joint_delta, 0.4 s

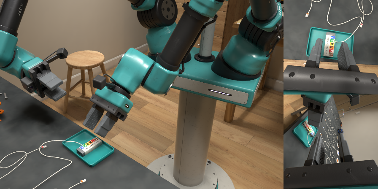R joints 16 44 91 69 73 -35, 626 -210 948, 20 97 -13, 22 8 97, 30. L joints -19 52 118 -154 40 -32, 640 -78 880, 75 -19 -63, -24 -97 0, 35. Camera 1086 300 1330, -75 -41 -52, -48 88 0

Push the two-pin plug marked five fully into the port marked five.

L474408584535495487525
